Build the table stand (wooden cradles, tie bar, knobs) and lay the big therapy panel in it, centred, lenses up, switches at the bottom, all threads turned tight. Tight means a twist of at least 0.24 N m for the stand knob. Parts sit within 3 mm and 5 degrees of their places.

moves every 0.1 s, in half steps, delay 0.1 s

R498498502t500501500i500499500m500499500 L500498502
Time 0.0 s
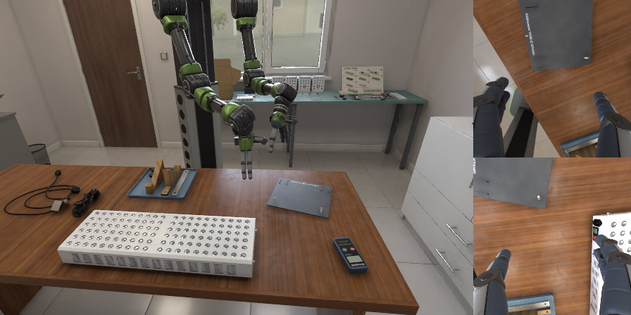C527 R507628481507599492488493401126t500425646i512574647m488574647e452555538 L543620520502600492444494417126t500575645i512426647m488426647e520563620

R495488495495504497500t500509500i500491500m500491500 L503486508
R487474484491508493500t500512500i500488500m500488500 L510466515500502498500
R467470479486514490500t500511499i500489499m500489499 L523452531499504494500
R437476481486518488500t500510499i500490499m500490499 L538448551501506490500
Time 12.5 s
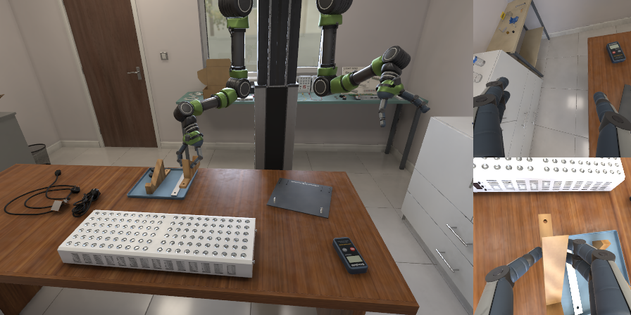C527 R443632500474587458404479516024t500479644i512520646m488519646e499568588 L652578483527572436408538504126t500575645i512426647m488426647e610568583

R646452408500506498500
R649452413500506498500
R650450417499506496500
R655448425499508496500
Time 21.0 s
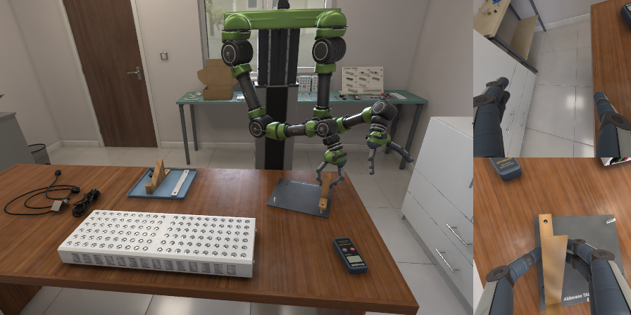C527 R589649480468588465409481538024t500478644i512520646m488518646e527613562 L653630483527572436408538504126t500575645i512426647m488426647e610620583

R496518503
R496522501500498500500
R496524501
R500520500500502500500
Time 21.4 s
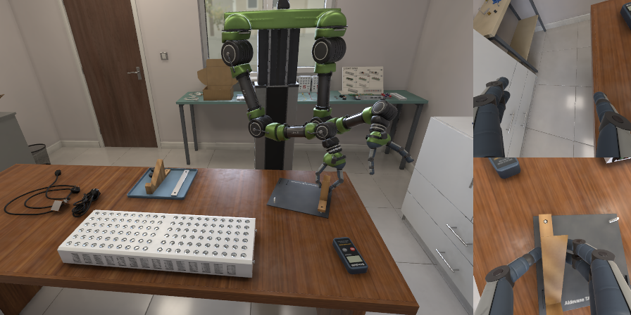C527 R588652480468588464409481537024t500478644i512520646m488518646e526613562 L653630483527572436408538504126t500575645i512426647m488426647e610620583

R502514500500504498500
R502506502500502498500
R498504502500498498500
R496504503
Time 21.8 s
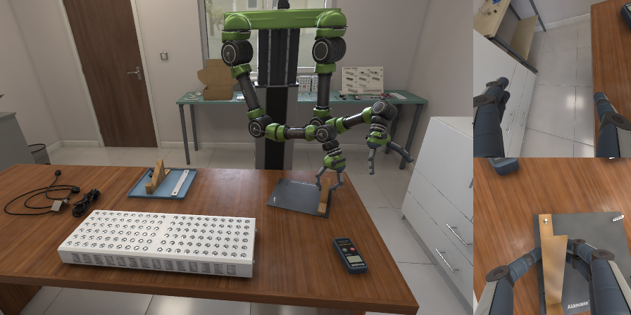C527 R589655480468588464409482538024t500478644i512520646m488518646e526613563 L653630483527572436408538504126t500575645i512426647m488426647e610620583

R496504503500500500500
hold
hold
R500498502
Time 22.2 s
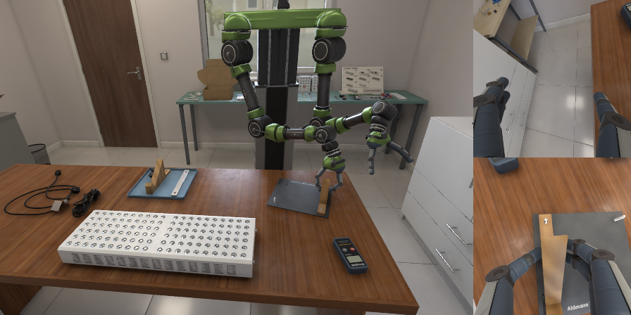C527 R588656480468588464409482538024t500478644i512520646m488518646e526613563 L653630483527572436408538504126t500575645i512426647m488426647e610620583

hold
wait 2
R498498502t500522492i500481493m500481492
Rt500508498i500493498m500493498
Rt500499500i500501500m500501500
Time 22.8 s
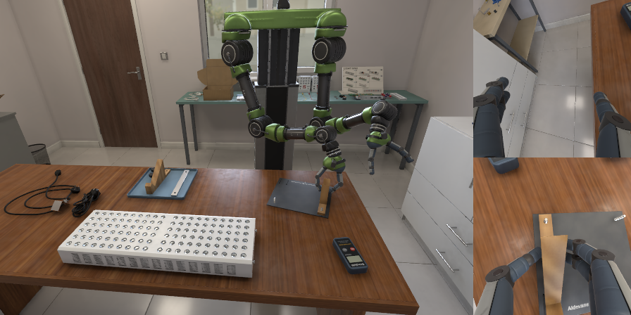C527 R589656480467588464409482538025t500477645i512520646m488518646e526613563 L653630483527572436408538504126t500575645i512426647m488426647e610620583

Rt500498500i500502500m500502500
Rt500497500i500503500m500503500
Rt500497500i500504500m500504500
Rt500492500i500509500m500510500
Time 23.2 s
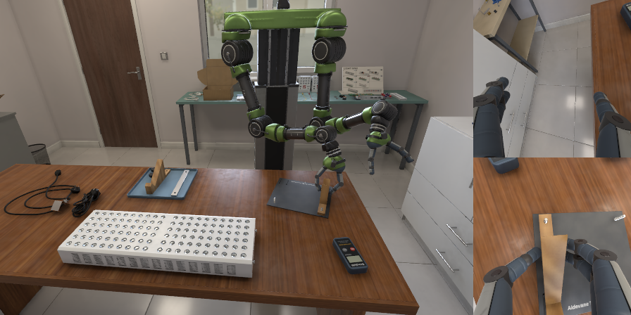C527 R589656480468588464409482538032t500474645i512524646m488522646e526613563 L653630483527572436408538504126t500575645i512426647m488426647e610620583

Rt500494500
Rm500507500
hold
hold
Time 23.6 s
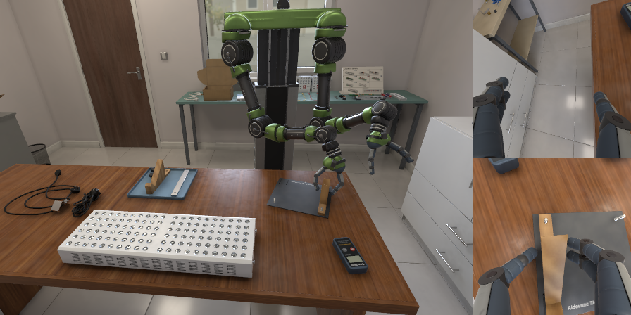C527 R589656480468588465409482538046t500468645i512531646m488531646e526613563 L653630483527572436408538504126t500575645i512426647m488426647e610620583

hold
R498494502
R501474506
R499446510
R488412512500494500500
R467392511500488498500
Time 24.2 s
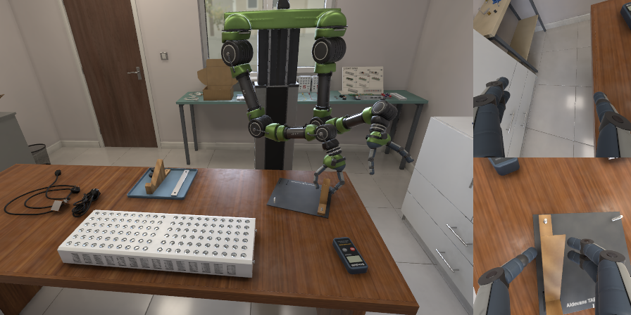C527 R589651480468588464409482538046t500468645i512531646m488531646e526613563 L653630483527572436408538504126t500575645i512426647m488426647e610620583

R428398503501476496500
R390418492501462496500
R358450482503446493500
R340472473503434493500
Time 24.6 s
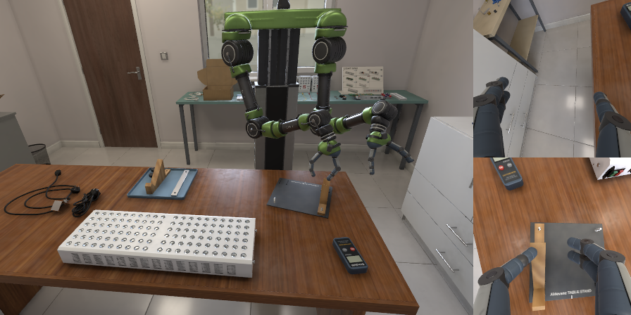C527 R578636480475589461404484525046t500468645i512531646m488531646e517616565 L653630483527572436408538504126t500575645i512426647m488426647e610620583

R330488468503426492500
R325494463503420492500
R323494461504418489500
R326492455503420490500
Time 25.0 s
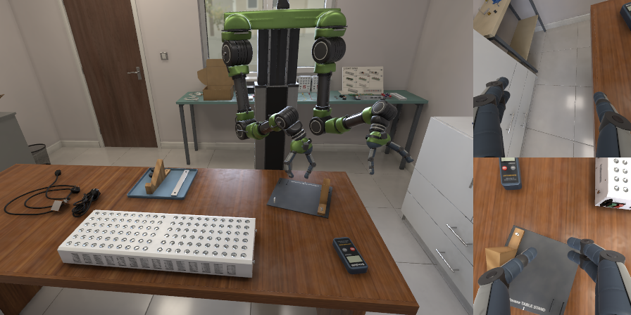C527 R551634474495590457402488485046t500468645i512531646m488531646e505618567 L653630483527572436408538504126t500575645i512426647m488426647e610620583

R342482430490436487500
R359472405476456485500
R368466386466472487500
R369466382462480491500
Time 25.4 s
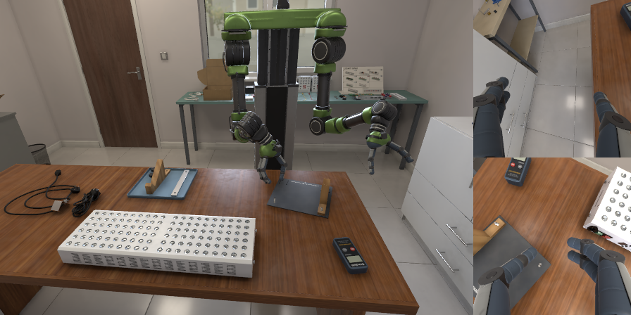C527 R530632465515588456411493455046t500468645i512531646m488531646e500617560 L653630483527572436408538504126t500575645i512426647m488426647e610620583

R364472386460484500500
R359478393459484510500
R353486404459482522500
R346492413461478534500
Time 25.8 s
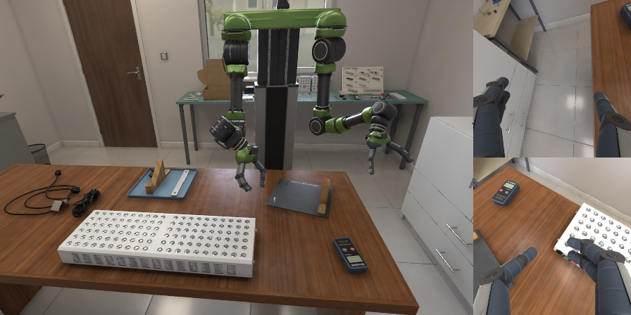C527 R509628446523577440416485448046t500468645i512531646m488531646e492613550 L653630483527572436408538504126t500575645i512426647m488426647e610620583

R344502428463472548500
R346510442466466560500
R355518463473460567500
R366522481480456572500
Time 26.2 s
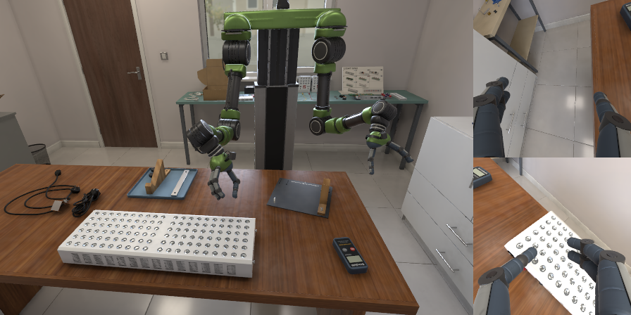C527 R481628431517566427434452442046t500468645i512531646m488531646e483607540 L653630483527572436408538504126t500575645i512426647m488426647e610620583

R376524498490454572500
R384524511496452571500
R392526524506450570500
R396526533512448569500
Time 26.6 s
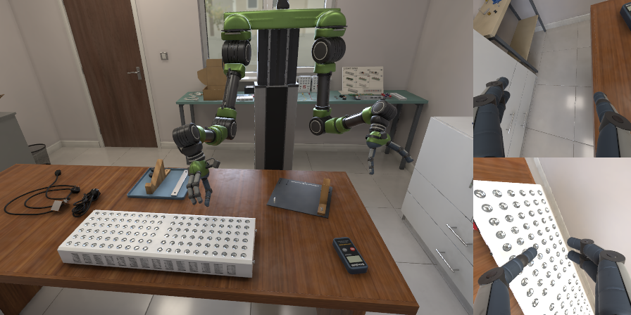C527 R463631430511566425468431435046t500468645i512531646m488531646e480605538 L653630483527572436408538504126t500575645i512426647m488426647e610620583

R401526543520446566500
R403524553525446563500
R404522565533446560500
R406518574541448557500
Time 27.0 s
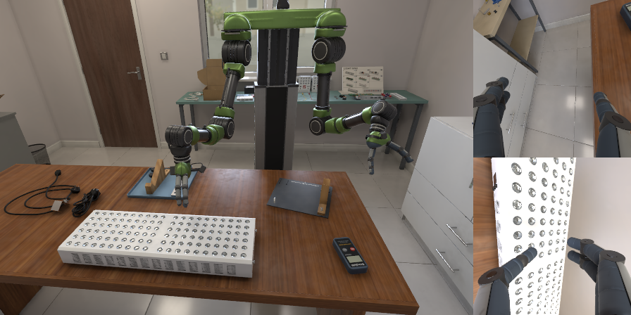C527 R447636435506574434514433427046t500468645i512531646m488531646e477604537 L652630483527572436408538504126t500575645i512426647m488426647e610620583

R406512587548450552500
R407506596554450549500
R409500610559452542500
R413494622562454537500
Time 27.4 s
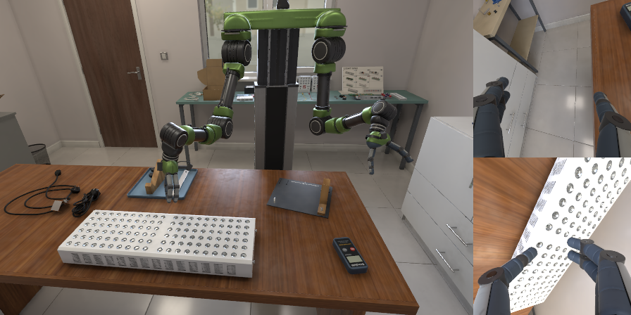C527 R431639448499589454552461424046t500468645i512531646m488531646e475603537 L652630483527572436408538504126t500575645i512426647m488426647e610620583

R417486635567458533500
R422480645569462526500
R434476655569466518500
R445474664566470511500
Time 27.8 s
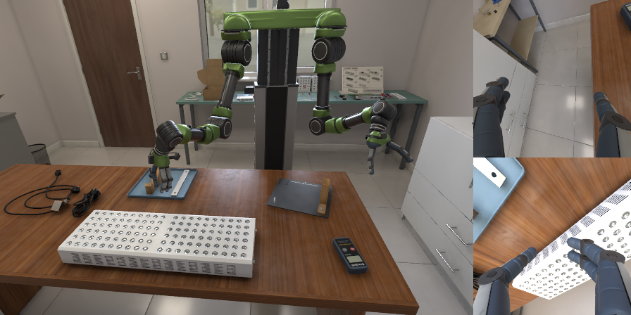C527 R417638469488598485574498433047t500468645i512531646m488531646e474605540 L652630483527572436408538504126t500575645i512426647m488426647e610620583

R460476670561474501500
R473480676553478492500
R486488678544480483500
R492496677537480476500
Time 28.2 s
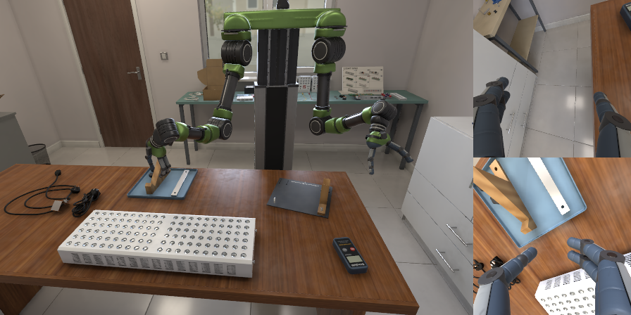C527 R408634499486597519584522450047t500468645i512531646m488531646e475610551 L652630483527572436408538504126t500575645i512426647m488426647e610620583

R475502657525472480500
R451502633517460489500
R432504603508456497500
R429508581503458504500
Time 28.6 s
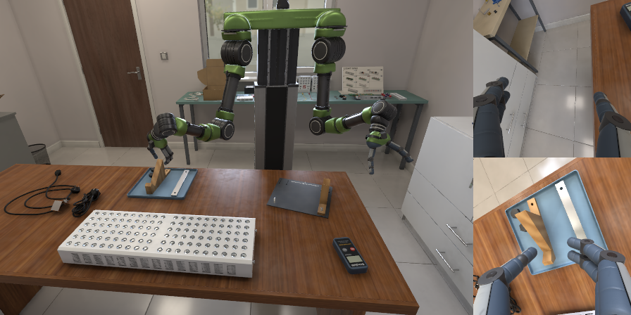C527 R405634521492595530591519464047t500468645i512531646m488531646e476614561 L652630483527572436408538504126t500575645i512426647m488426647e610620583

R442520559501470504500
R457532541499482504500
R475528524
hold
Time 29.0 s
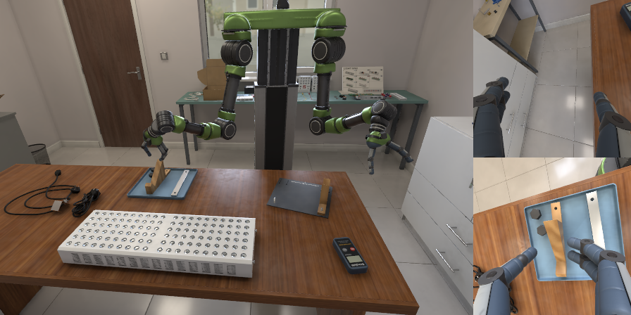C527 R394637533485594529596520483047t500468645i512531646m488531646e479617569 L652630483527572436408538504126t500575645i512426647m488426647e610620583

R497506505500498500500
hold
hold
hold
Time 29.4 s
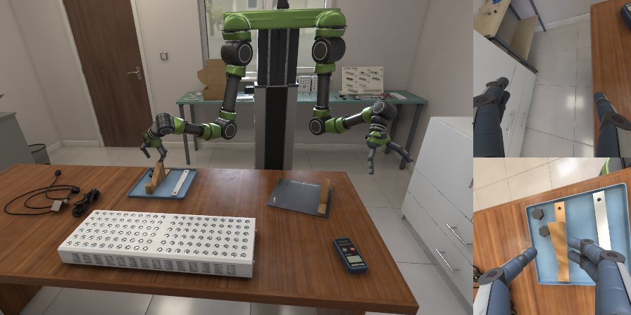C527 R393639534485594529597520484047t500468645i512531646m488531646e479617570 L652630483527572436408538504126t500575645i512426647m488426647e610620583

hold
hold
R502498500
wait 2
R502498502
hold
R502498502
hold
R502500502
R503514508
R504532514
